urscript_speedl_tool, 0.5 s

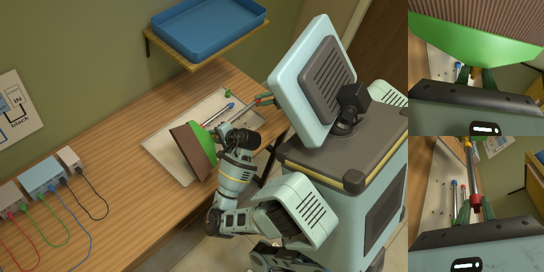R 302 1123 1002, -96 21 -19, -26 -92 29, 25. L 103 1122 808, -53 67 53, -47 -75 48, 26. Base. Camera 1285, 5 81 58, 100 -6 0

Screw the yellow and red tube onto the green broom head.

speedl(in_tool([0.018, 0.005, 0.023, -0.05, -0.03, -0.11]), a=5) # right
rq_move(255) # right
speedl(in_tool([0.000, 0.001, -0.002, 0.00, 0.00, 0.00]), a=5) # left
rq_move(255) # left
set_base([0.000, 0.000, 0.000])
